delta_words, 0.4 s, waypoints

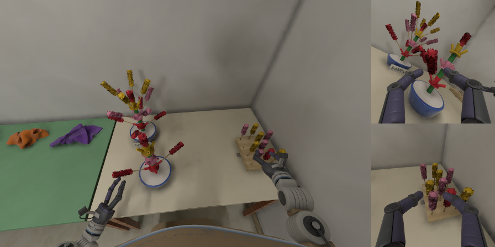R 353 562 317, 14 44 89, 99 0 -16, 40, tips 0 -29 146, 0 28 147. L -274 610 206, 36 -26 90, 67 -60 -44, 41, tips 0 29 146, 0 -28 146. Base. Head -6 49. Camera 764, 0 75 66, 100 0 0

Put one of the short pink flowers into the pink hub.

R right 3 down 40 away 20 tipaway 0 close 14t500507500i500491500 L right 0 open 1t500501500i500499500 E500500
